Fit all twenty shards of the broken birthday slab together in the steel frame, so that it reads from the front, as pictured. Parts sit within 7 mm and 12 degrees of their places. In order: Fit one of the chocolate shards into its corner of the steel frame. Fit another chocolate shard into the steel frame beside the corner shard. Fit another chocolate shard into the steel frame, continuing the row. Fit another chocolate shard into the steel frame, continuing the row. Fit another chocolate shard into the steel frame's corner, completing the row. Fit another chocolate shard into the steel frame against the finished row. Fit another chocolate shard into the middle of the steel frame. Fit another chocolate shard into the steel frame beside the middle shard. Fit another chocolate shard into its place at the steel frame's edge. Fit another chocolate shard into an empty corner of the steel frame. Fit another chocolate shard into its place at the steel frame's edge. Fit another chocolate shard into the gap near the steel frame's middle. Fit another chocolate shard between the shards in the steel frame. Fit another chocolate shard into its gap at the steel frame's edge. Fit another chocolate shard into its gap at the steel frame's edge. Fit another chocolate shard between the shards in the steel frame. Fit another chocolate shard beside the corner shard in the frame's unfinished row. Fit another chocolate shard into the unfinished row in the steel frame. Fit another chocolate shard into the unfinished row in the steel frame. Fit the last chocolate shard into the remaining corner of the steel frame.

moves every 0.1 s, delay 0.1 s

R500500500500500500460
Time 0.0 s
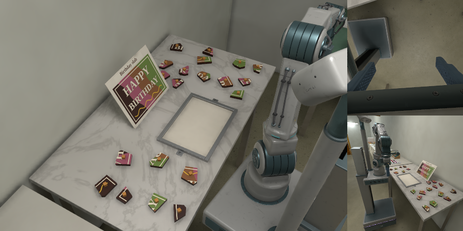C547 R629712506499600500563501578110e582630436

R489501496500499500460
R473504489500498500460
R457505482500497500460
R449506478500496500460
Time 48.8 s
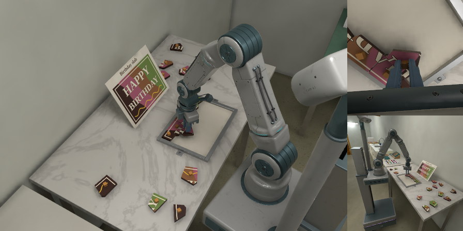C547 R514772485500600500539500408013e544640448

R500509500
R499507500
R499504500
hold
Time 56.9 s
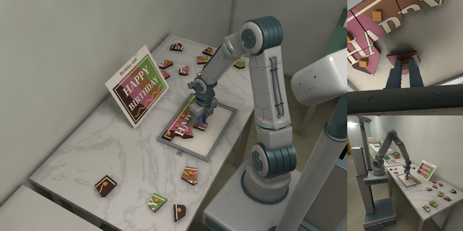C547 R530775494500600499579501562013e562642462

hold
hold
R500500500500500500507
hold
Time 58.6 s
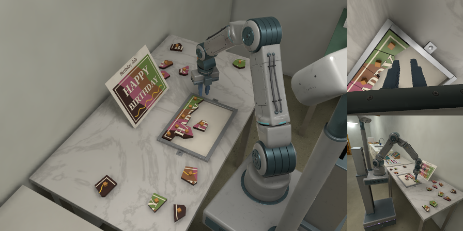C547 R533764536500600499598500520020e564652478

R506500569500524500500
R505501567501521500500
R505503563501517500500
R504506551501513500500
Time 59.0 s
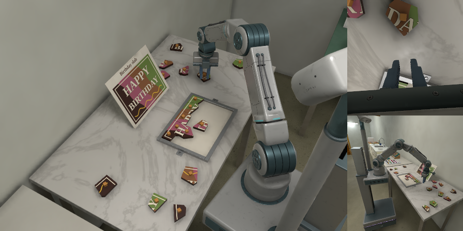C547 R536765564500600499599500488020e561669492

R504509536501508500500
R502508520501504500500
R501504508501502500500
hold
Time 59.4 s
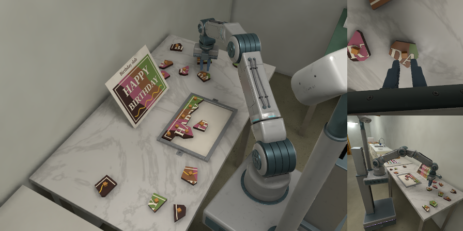C547 R537768577500600499597499477020e560680498

hold
hold
hold
R500508500500502500500
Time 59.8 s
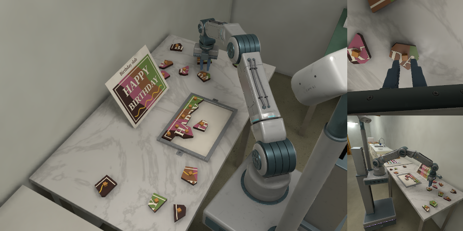C547 R537768577500600500597500477020e560679498

R500517500500503500500
R500523500500503500500
R500521500
R500513500
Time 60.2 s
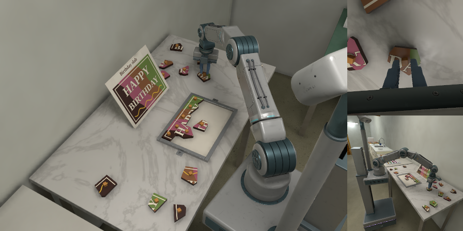C547 R537776577500600499596499474020e560683499

hold
hold
hold
R500500500500500500492
hold
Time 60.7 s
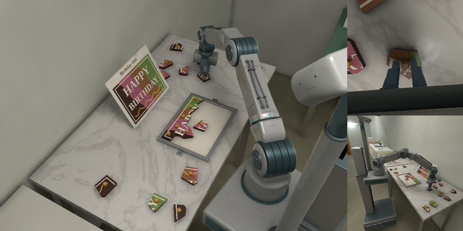C547 R537777577500600500596500474019e559683499

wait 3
R500499500
R500494500
R500487500500499500500
R500478493500494500500
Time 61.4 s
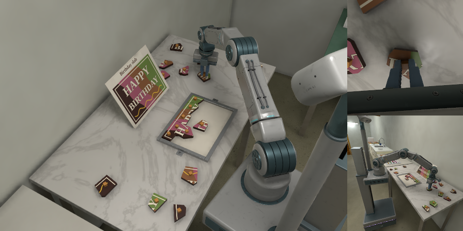C547 R537776577500600500596500474013e560682499

R500472480500486500500
R500473465500478500500e513457477
R500481454500471500500
R500490450500466500500
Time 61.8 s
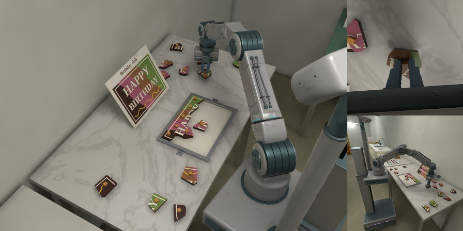C547 R537766567500600500600500496013e564667491

R500495450500464500500
R500498451499463500500
R501499452499463500500
R501500453500463500500
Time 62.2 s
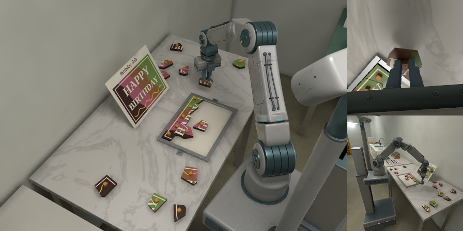C547 R537764547500600500589500545013e569654480

R501500453500463500500
R500500451499463500500
R500501450499464499500
R500504450500467499500
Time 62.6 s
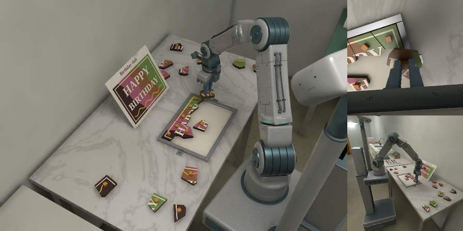C547 R537764527500600500555501584013e573646471

R499509452500472500500
R500513462499479500500
R500516478499487500500
R500514490500493500500e501504507
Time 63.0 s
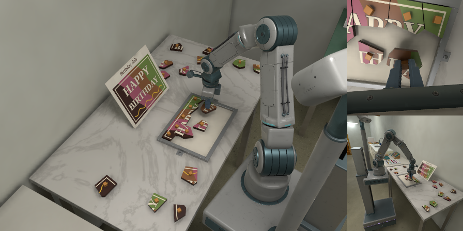C547 R537768510500600500522500598013e574643467

R500508497e502504506
Re502501502
R500500500
hold
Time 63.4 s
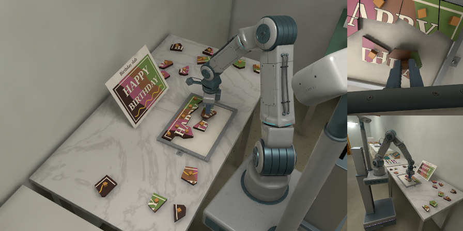C547 R537771509500600500518500598013e574644468

hold
R500502500
R500505500
R500509500499500501500
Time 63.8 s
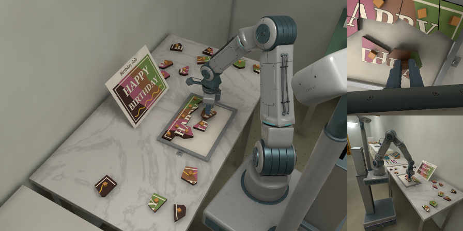C547 R537772509500600500518500598013e574644469

R500510500
R500509500500500500500
R499507499
R499504499
